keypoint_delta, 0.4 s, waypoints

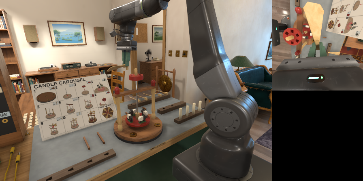R -60 100 794, -9 99 -10, -73 0 68, 12. Base. Camera 1319, -1 31 95, 100 4 0

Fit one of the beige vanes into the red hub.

R506472414514500509521500472 B500500500
